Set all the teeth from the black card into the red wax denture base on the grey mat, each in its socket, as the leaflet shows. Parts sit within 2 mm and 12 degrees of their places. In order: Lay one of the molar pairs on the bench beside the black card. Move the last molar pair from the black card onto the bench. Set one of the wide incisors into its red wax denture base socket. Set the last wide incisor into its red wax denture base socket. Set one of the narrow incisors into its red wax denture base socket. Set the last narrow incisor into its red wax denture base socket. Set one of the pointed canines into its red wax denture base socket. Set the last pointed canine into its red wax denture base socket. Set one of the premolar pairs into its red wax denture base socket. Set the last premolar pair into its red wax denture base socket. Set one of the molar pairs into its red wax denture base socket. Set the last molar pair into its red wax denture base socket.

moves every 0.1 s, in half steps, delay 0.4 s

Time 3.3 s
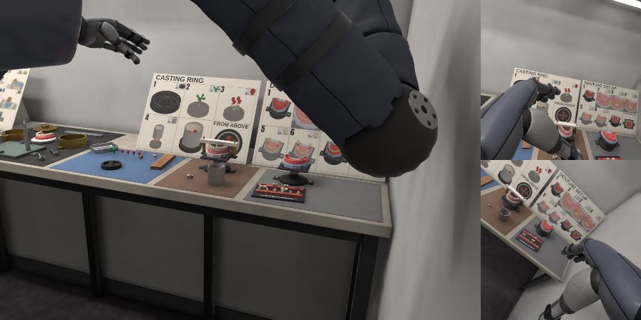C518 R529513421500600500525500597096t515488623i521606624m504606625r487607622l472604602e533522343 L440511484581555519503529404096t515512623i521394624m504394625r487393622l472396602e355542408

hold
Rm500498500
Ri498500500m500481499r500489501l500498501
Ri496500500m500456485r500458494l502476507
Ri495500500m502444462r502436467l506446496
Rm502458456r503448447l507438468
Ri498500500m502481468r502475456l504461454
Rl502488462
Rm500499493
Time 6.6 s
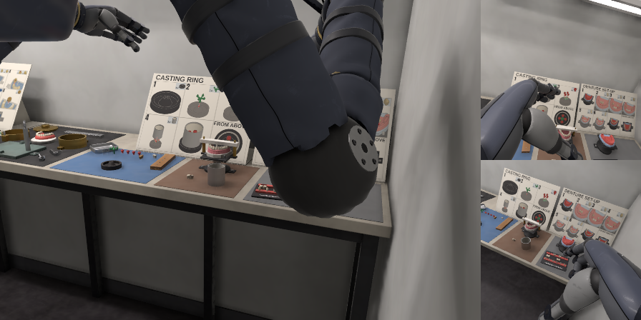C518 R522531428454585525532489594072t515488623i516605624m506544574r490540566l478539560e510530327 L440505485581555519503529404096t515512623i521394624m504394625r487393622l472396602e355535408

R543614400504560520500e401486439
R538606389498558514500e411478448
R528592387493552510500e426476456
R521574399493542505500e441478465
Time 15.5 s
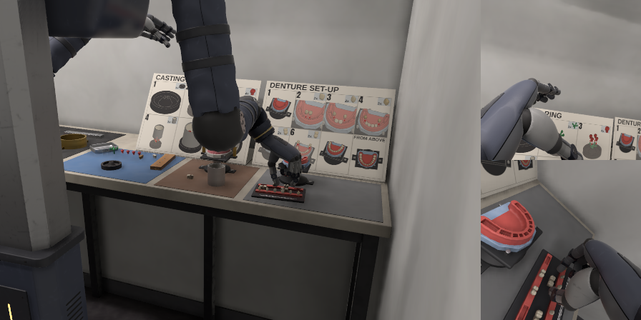C518 R533595491503600499597497477016t515525624i515568625m506543574r490540566l479539559e489540418 L445505564582555517500529404096t515512623i521394624m504394625r487393622l472396602e358535490

hold
hold
hold
Rt500505500i500495500
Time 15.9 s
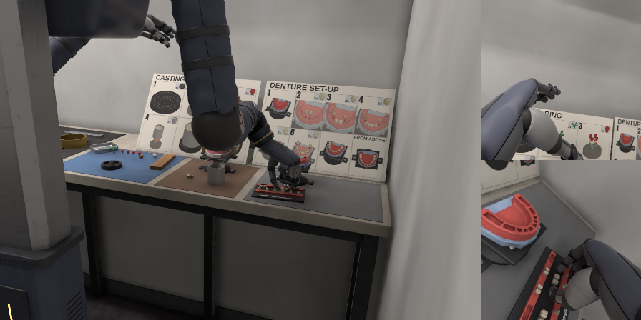C518 R532597492503600499597497477016t515525624i515568625m506543574r490540566l479539559e489540419 L445505564582555517500529404096t515512623i521394624m504394625r487393622l472396602e358535490

hold
Rt500505500i500495500
Rt500504500i500494500
Rt500504500i500494500
Rt500502500i500498500
Rt501504499i501495498
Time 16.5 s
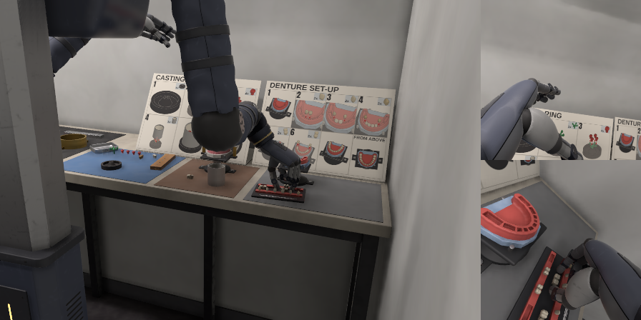C518 R532597492503600499597497477010t515529624i515564626m506543574r490540566l479539559e489540419 L445505564582555517500529404096t515512623i521394624m504394625r487393622l472396602e358535490

Rt501507498i501492497m500500497r500500497l500500497
Rl501500497
Rt500508498i501492498m500500497r500500497
Rm500500497r500500497l501501498
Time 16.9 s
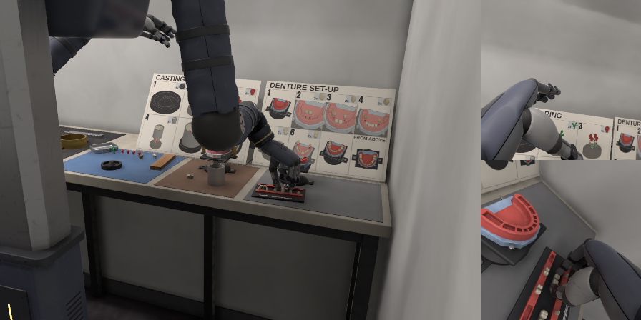C518 R533597492503600499597497477007t515531625i515562626m506543574r490540566l479539559e489540419 L445505564582555517500529404096t515512623i521394624m504394625r487393622l472396602e358535490

Rm500500497l500500498
Rt501508498m500500497r500500497l500500498
R500494500m500500497r500500497l500500498
R500484500
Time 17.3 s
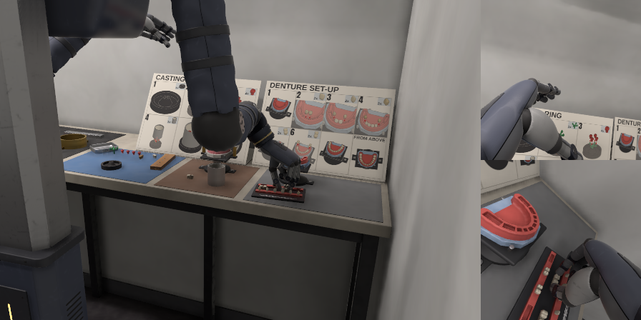C518 R533597492503600499597497477006t515531624i515561625m506544571r490540563l479539557e489540419 L445505564582555517500529404096t515512623i521394624m504394625r487393622l472396602e358535490

R499478498504496494500m500500497r500501498l500501498
R498478496511486484500
R498482496516480477500
R498484496518478477500m500501499r500502499l500501499
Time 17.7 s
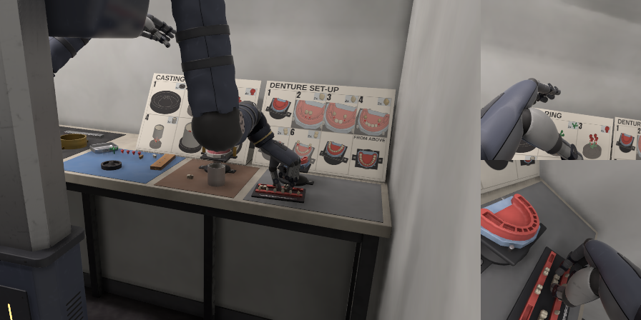C518 R532596492503600499597497477006t515531624i515560626m506544567r490540559l479540554e489540419 L445505564582555517500529404096t515512623i521394624m504394625r487393622l472396602e358535490

R500484496518478477500
R503486497517476479500
R507486497517476479500
R509486496519476478500
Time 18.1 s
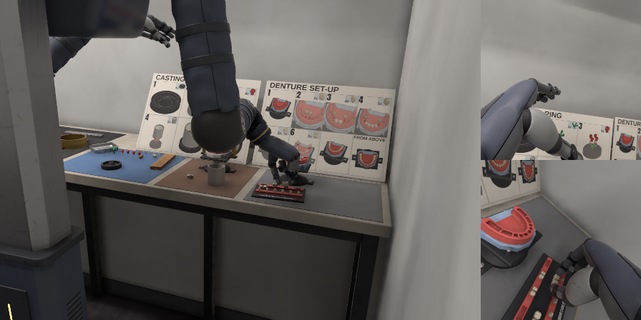C518 R533592492515598509598486487006t515531624i515560626m506544565r490541558l478540552e490538409 L445505564582555517500529404096t515512623i521394624m504394625r487393622l472396602e358535490

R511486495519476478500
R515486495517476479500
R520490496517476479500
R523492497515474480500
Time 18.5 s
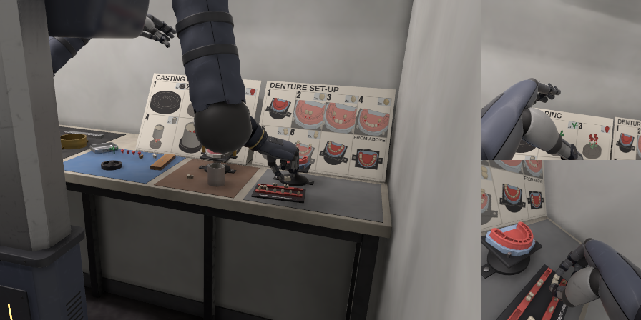C518 R534588491528592526596471502006t515531624i515560626m506545565r490542557l478541552e493533398 L445505564582555517500529404096t515512623i521394624m504394625r487393622l472396602e358535490

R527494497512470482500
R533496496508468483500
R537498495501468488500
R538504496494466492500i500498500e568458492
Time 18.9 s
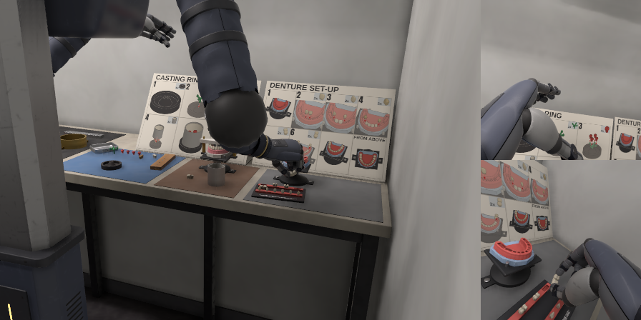C518 R539585491536582545587453516006t515531624i515560626m506545565r490542557l478541552e499528390 L445505564582555517500529404096t515512623i521394624m504394625r487393622l472396602e358535490

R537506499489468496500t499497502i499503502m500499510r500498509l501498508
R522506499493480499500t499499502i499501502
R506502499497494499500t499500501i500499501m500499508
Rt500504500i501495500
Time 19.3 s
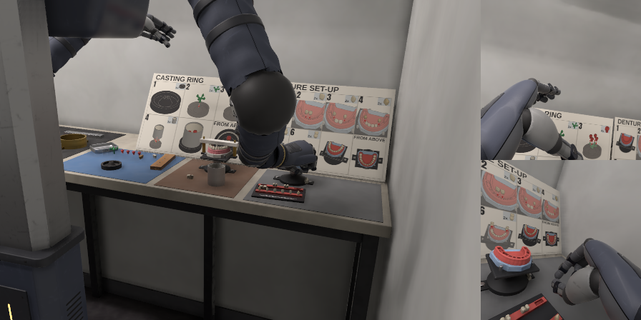C518 R546584491532577555577445533000t516539623i517553624m506545565r490542557l478541552e512520387 L445505564582555517500529404096t515512623i521394624m504394625r487393622l472396602e358535490

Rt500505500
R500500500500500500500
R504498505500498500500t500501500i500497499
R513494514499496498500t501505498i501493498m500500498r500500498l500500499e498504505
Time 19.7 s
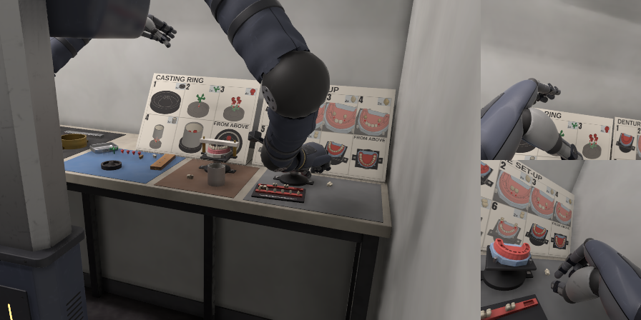C518 R549586491526579555571446545000t515538624i516554626m506544574r490540566l479539559e517517387 L445505564582555517500529404096t515512623i521394624m504394625r487393622l472396602e358535490

R521490523500492496500m500500497r500500497l500500497e492510508
R529486531500488496500m500500497e491514510
R539482538499486494500m500500497r500500497l500500497e491518515
R547478538497484493500m500500497l500501498e489520520
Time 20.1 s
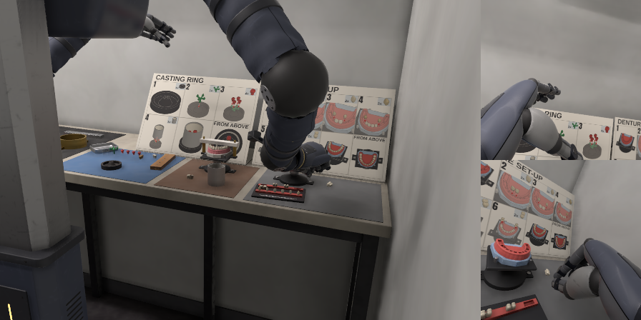C518 R550585492526579555570445546000t515540625i517552626m506543574r490540566l479539560e517517388 L445505564582555517500529404096t515512623i521394624m504394625r487393622l472396602e358535490

R554478533494482492500r500501498e488520523
R557480525494482492500t500505499i500496499e487522525
R555484515491482495500e485524526
R554486504489482496500e484524529
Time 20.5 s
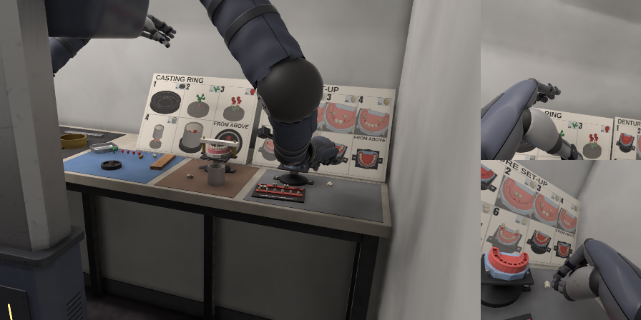C518 R557582499524579557563443552000t515540624i517551625m506544570r490540562l479539556e515521391 L445505564582555517500529404096t515512623i521394624m504394625r487393622l472396602e358535490

R550490495488482499500t501504498i501498499e485522531
R542500486487484501500m500500501r499500501e485520531
R533506476488486503500t500503499i501500500m500500502l500499501e486518528
R525508473489488505500t500504499r500500502l500499502e487516525
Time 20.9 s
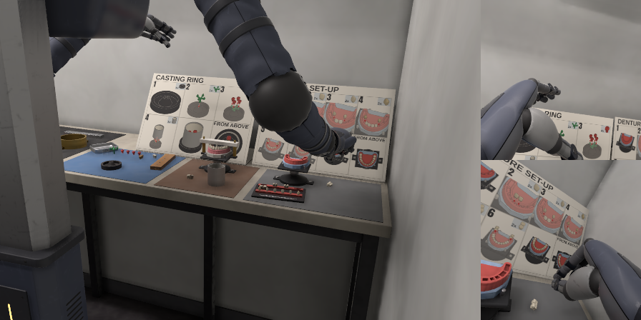C518 R571577504520581555551444565000t515539625i517550625m506543569r490541561l479540555e512526397 L445505564582555517500529404096t515512623i521394624m504394625r487393622l472396602e358535490

R516510473491490509500i500500499e489514525
R508512474492490508500i499500500m500500501r500500501e490512522
R502510479494492507500e492508517
R500506485495494504500m500500501e496506511
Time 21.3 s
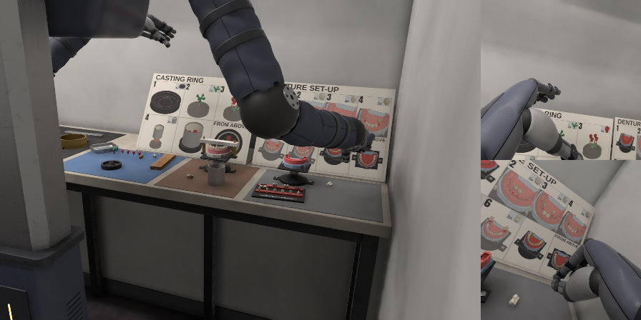C518 R579579499512587549544451575000t515538625i518550625m506543570r490541562l478540556e509530404 L445505564582555517500529404096t515512623i521394624m504394625r487393622l472396602e358535490

R500504491t501505498i501497499m500500499e498504505
Rm500500498r500500499l501501499e499502503
R500500500501500502500r500500498l501501498
Rt500504499m500500498
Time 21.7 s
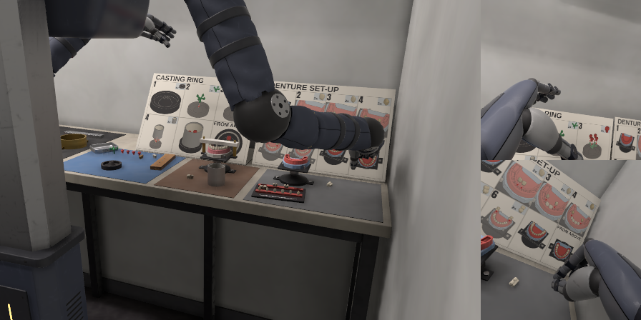C518 R579581495505589546542457580000t515539624i517551626m506543571r490541563l478539557e507532408 L445505564582555517500529404096t515512623i521394624m504394625r487393622l472396602e358535490

hold
R499496503
R490486511495502498500t500499499i499502500m500500501r500500501l500500501
R481478522489504496500t500490500i498512501m500500504r500500502l500499502
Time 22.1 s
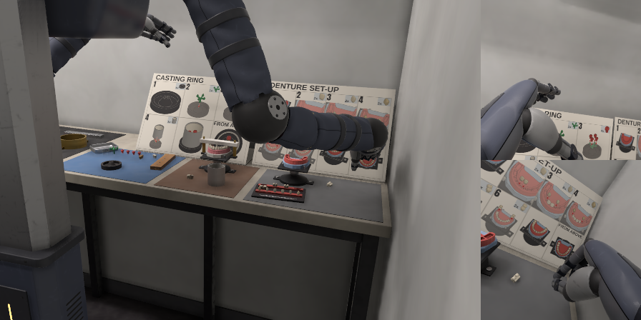C518 R579581494503589545542458580000t515540624i517551626m506543569r490541562l479540556e507532408 L445505564582555517500529404096t515512623i521394624m504394625r487393622l472396602e358535490

R474486531483508492500t500484500i498519501m500500505l500498503
R471498537477510488500i499516500m500500504r500500502
R471506539475510487500i499509499r500500502l500500502
R478512534472512486500m500500501r500500502
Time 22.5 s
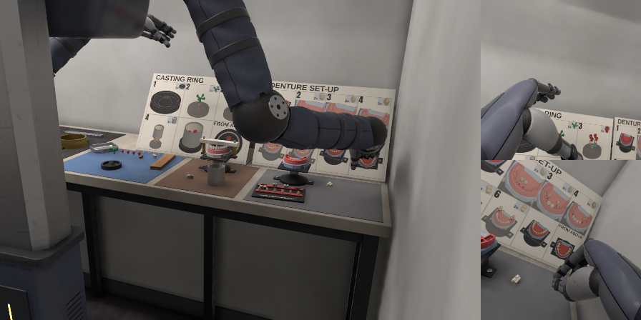C518 R578579496505590543542459581000t515539624i517552626m506543569r490541562l479540556e507532406 L445505564582555517500529404096t515512623i521394624m504394625r487393622l472396602e358535490

R480518529472512486500
R483520525472510486500t500500501r500499501
R486526522469508485500t500501500
R487530519469508485500e477510552
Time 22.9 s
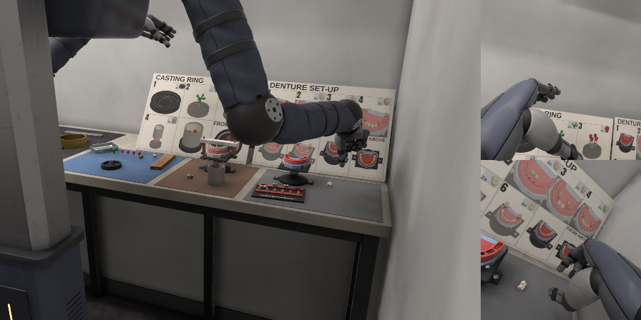C518 R572579503515595526545470584017t515524624i515569626m506543574r490541564l478539559e501536413 L445505564582555517500529404096t515512623i521394624m504394625r487393622l472396602e358535490

R486536517470506487500e489504540
R489540516472506486500e498500534
R494538511478504490500e508498523
R495536504486502493500e516496511
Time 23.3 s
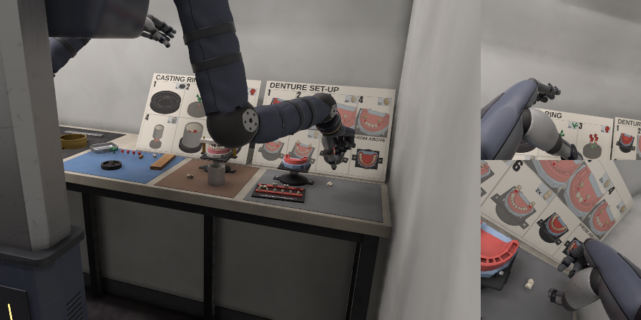C518 R569586508528596500550486586017t515525624i515570625m506543574r490540566l478539559e494539425 L445505564582555517501529404096t515512623i521394624m504394625r487393622l472396602e358535490

R498524501e515496500
R500512500497500499500e512496497
Re507498497
hold
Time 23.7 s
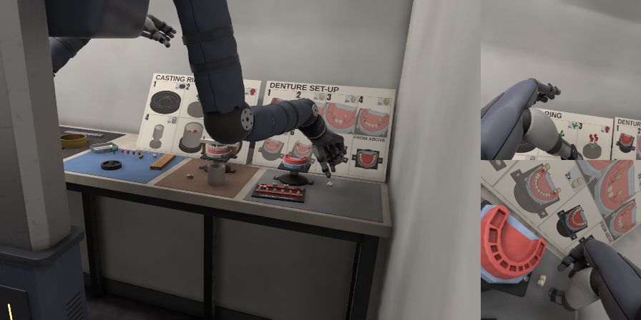C518 R567593510534593484551496586017t515525624i515570625m506543574r490540566l478539559e495539431 L445505564582555517500529404096t515512623i521394624m504394625r487393622l472396602e358535490

hold
R500512500496502502500
R500522500493502503500
R498520501
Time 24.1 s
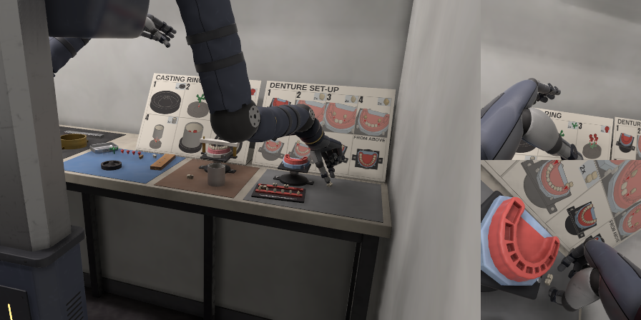C518 R567596510535592482552497586017t515525624i515570625m506543574r490540566l478539559e497539430 L445505564582555517500529404096t515512623i521394624m504394625r487393622l472396602e358535490

R500512500
hold
hold
hold
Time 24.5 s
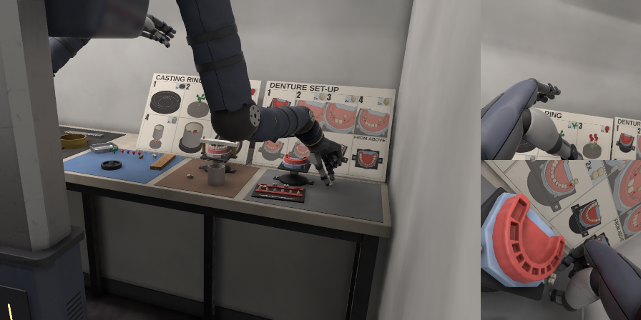C518 R567599510534592479552500585017t515525624i515570625m506543574r490540566l478539559e497538433 L445505564582555517500529404096t515512623i521394624m504394625r487393622l472396602e358535490

hold
Rt500503500i500497500
hold
Rt500503500i500497500
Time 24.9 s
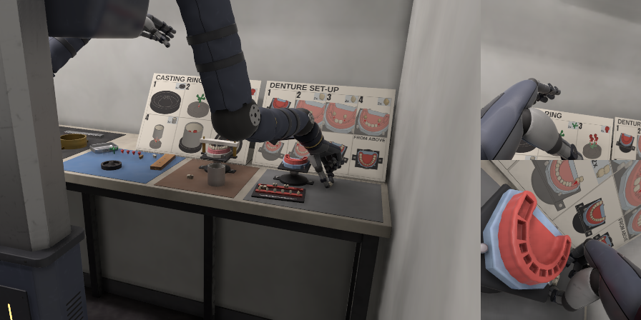C518 R567600510534592479552500585016t515525624i515570625m507543574r490540566l478539559e497538433 L445505564582555517500529404096t515512623i521394624m504394625r487393622l472396602e358535490

Rt500503500i500496500
Rt500503500i500495500
hold
Rt500503501i501494500
Ri501493500
Rt500503500i501493499
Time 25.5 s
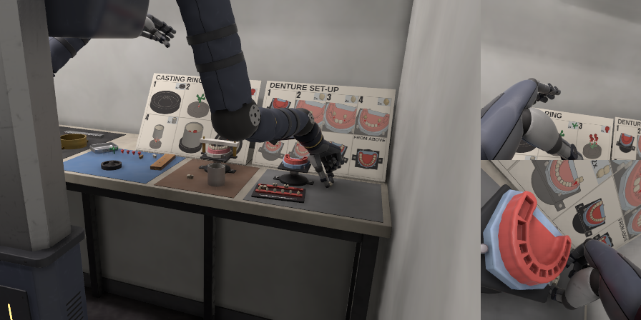C518 R567599510534592479552500585012t515529624i514569626m507543574r490540566l478539559e497538433 L445505564582555517500529404096t515512623i521394624m504394625r487393622l472396602e358535490

Rt500505500i501491499
Rt500506499i501491499
Rt500502499i501494498
Rt501505498i502491497m500500498r500501498l501500498
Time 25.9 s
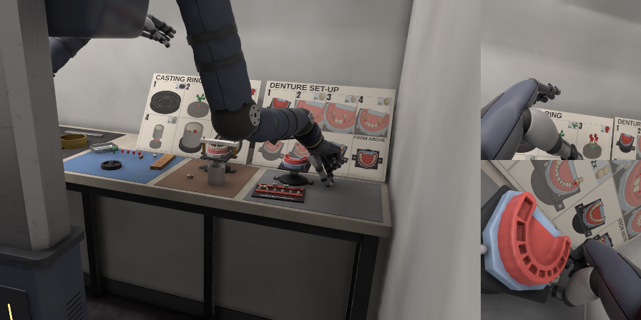C518 R567599510534592480552500585008t515532625i515566627m507543574r490540566l478539559e497538433 L445505564582555517500529404096t515512623i521394624m504394625r487393622l472396602e358535490

Rm500500497r500500497
Rt501508498i501491498l501500497
Rm500500497r500500497
Rm500500497r500500497l500500498
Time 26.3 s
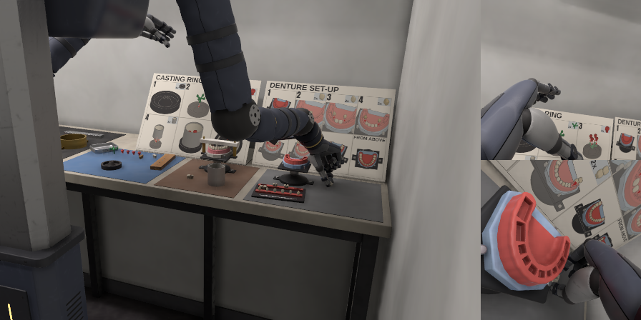C518 R567599510534592479552500585005t515533625i515563626m507544574r490540565l478539559e497538433 L445505564582555517500529404096t515512623i521394624m504394625r487393622l472396602e358535490

hold
Rt501506498m500500497r500501498l500501498
hold
hold
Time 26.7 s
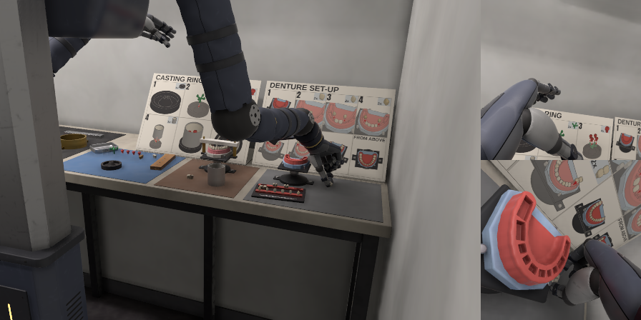C518 R567599510534592479552500585004t515534624i515562626m507544570r490540561l479539556e497538433 L445505564582555517500529404096t515512623i521394624m504394625r487393622l472396602e358535490

R501498497
R501494497
R501488497i501493498m500500499r500501499
R501484497t500506499r500501500
R502486495m500500501
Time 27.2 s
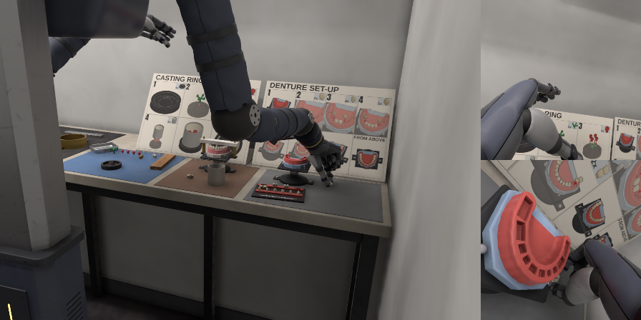C518 R567599510534592479552500585005t515533624i515562626m507544567r490541560l479540554e497538433 L445505564582555517500529404096t515512623i521394624m504394625r487393622l472396602e358535490

R503488492l500500501
R502492495
hold
hold
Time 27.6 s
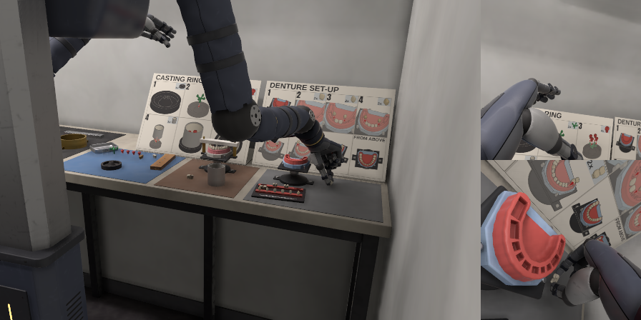C518 R567597509534592479552500585005t515532624i515561626m507544567r490542560l479540554e497538431 L445505564582555517500529404096t515512623i521394624m504394625r487393622l472396602e358535490

R493488490502500505500
R489476481508500512500
R489480476513500520500
R493490475518500525500
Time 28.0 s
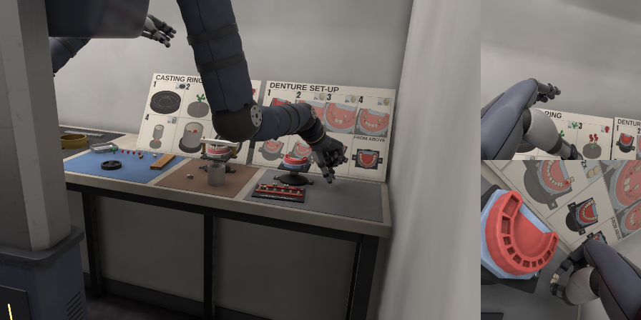C518 R568596508534592479552500585005t515532625i515561626m507544568r490542560l478540555e497538430 L445505564582555517500529404096t515512623i521394624m504394625r487393622l472396602e358535490

R495494478519500529500
R494496481520498530500
R494498481520498530500
R496500482520498530500t502507498i501495499
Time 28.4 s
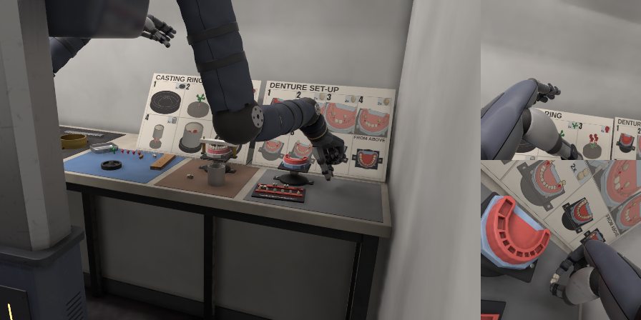C518 R565592504523596486552500585005t515532625i515561626m507544568r490542560l478540555e499538422 L445505564582555517500529404096t515512623i521394624m504394625r487393622l472396602e358535490

R496502482520498530500
R496502480520500530500
R495502483520498530500
R495504483520498530500
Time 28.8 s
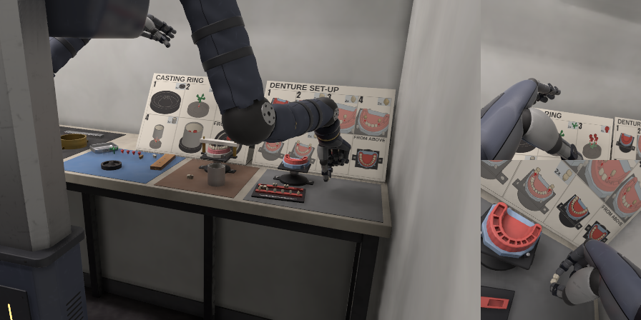C518 R563592500501600501551499586005t515532625i515561626m507544568r490542560l478540555e504535415 L445505564582555517500529404096t515512623i521394624m504394625r487393622l472396602e358535490

R495506483517498529500
R495508483517498529500
R495508483520498530500
R494512481519498529500
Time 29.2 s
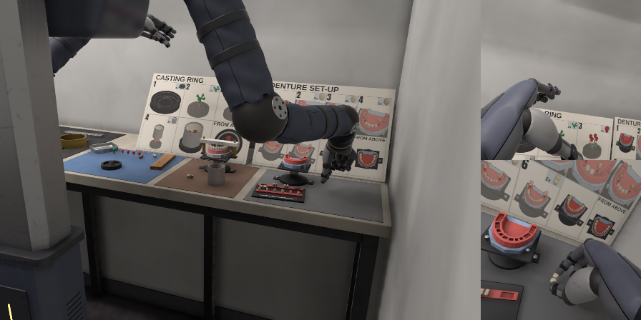C518 R561592497478596516551498586004t516533624i516562626m507544568r490542560l478540555e508532411 L445505564582555517500529404096t515512623i521394624m504394625r487393622l472396602e358535490

R494518481515500524500
R494520485512500517500
R494516492506500508500
R497508497502500504500
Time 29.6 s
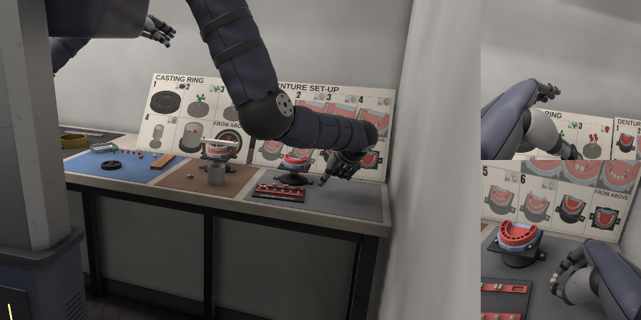C518 R559594493454584530550497587004t516533624i516562626m507544568r490542560l478540555e510532413 L445505564582555517500529404096t515512623i521394624m504394625r487393622l472396602e358535490

R499502498
hold
hold
R500500500t500506499i501493498
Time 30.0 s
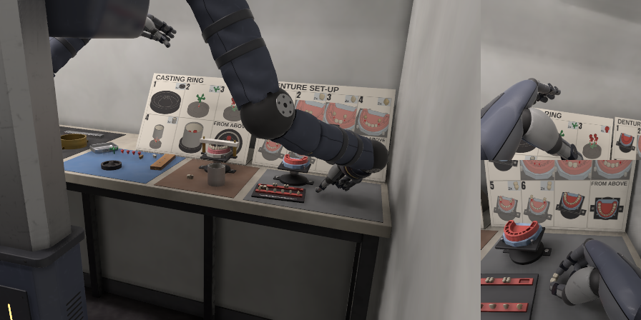C518 R558597491448578534550496586004t516533624i516562626m507544568r490542560l478540555e510532415 L445505564582555517500529404096t515512623i521394624m504394625r487393622l472396602e358535490

hold
R499504498505498498500
R498508496512498492500
R498510496
R499508498
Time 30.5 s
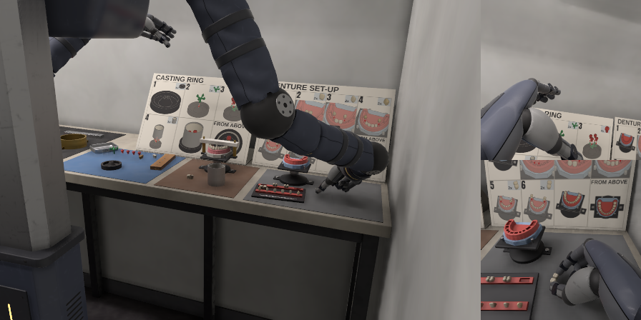C518 R558597491447578534550496586005t516533625i516562626m507544568r490542560l478540555e510532415 L445505564582555517500529404096t515512623i521394624m504394625r487393622l472396602e358535490

hold
R500502500
hold
hold
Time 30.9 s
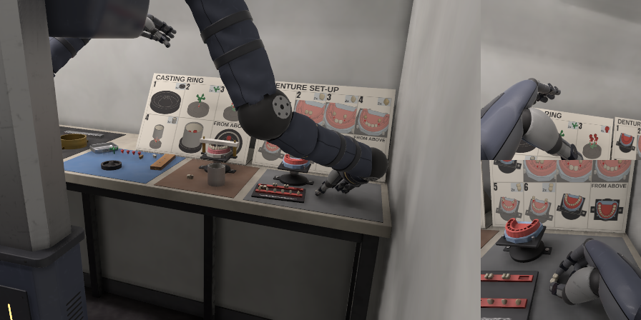C518 R558599490450578538549490586005t516533625i516561626m507544568r490542560l478540555e509533416 L445505564582555517500529404096t515512623i521394624m504394625r487393622l472396602e358535490

Rt499504499i500496499
Rt500501500i500498500
Rt500499500i500501500
Rt500497500i500502500
Rt500496500i500503499
